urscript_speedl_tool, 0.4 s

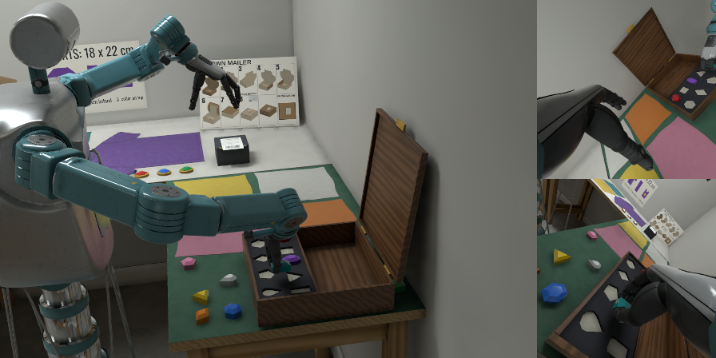R -22 788 1274, 0 100 0, -17 -1 99, 16, tips 15 30 124, 21 60 125, 4 61 125. L -169 503 1626, 0 100 0, -100 0 0, 96, tips 15 12 123, 21 -106 124, 4 -106 125. Base. Camera 899, -2 41 91, 100 5 0

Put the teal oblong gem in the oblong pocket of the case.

speedl(in_tool([-0.059, -0.075, 0.021, 0.01, 0.00, 0.07]), a=5) # right
rq_move(251) # right
set_thumb([0.000, 0.000, 0.000]) # right
set_index([0.000, 0.000, 0.000]) # right
set_middle([0.000, 0.000, 0.000]) # right
speedl(in_tool([0.000, 0.000, 0.000, 0.00, 0.00, 0.00]), a=5) # left
rq_move(0) # left
set_thumb([0.000, 0.000, 0.000]) # left
set_index([0.000, 0.000, 0.000]) # left
set_middle([0.000, 0.000, 0.000]) # left
set_base([0.000, 0.000, 0.000])
